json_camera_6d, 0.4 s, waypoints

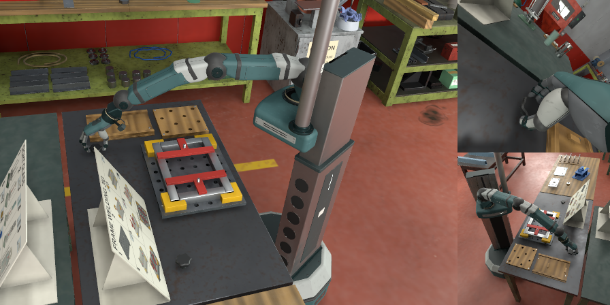R -512 -17 1841, -10 78 61, -98 2 -18, 40, tips 15 18 124, 24 72 125, 6 74 125. Base. Camera 1196, 10 -78 -61
{"arm": {"position": [-0.512, -0.017, 1.841], "rotation": [0.149, 0.621, -0.770, -0.984, 0.016, -0.177], "gripper": 0.040, "thumb": [0.015, 0.018, 0.124], "index": [0.024, 0.072, 0.125], "middle": [0.006, 0.074, 0.125]}, "base": [0.000, 0.000, 0.000]}

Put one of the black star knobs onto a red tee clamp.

{"arm": {"position": [-0.511, -0.021, 1.839], "rotation": [0.148, 0.621, -0.770, -0.984, 0.016, -0.177], "gripper": 0.024, "thumb": [0.018, 0.047, 0.117], "index": [0.022, 0.057, 0.121], "middle": [0.005, 0.058, 0.120]}, "base": [0.000, 0.000, 0.000]}
